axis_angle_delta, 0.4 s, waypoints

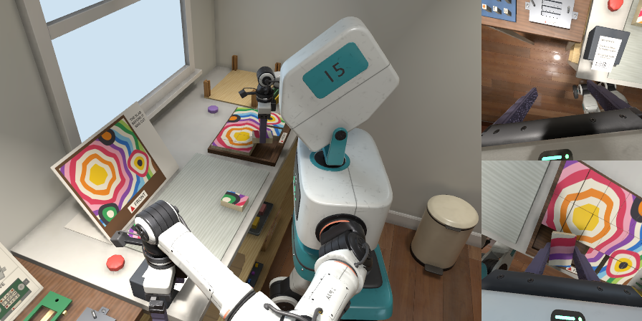R 244 -512 933, 0 0 -100, 4 -100 0, 55. L 419 340 1052, 0 0 -100, 0 -100 0, 128. Base. Camera 244 796 1805, 5 -79 -61, -100 -7 1

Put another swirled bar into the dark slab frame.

right position: -2.1 -2.9 -0.3; rotation: -0.01 0.02 -1.00 16.7; gripper: 4.5
left position: 0.0 0.0 0.0
base: 0.0 0.0 0.0
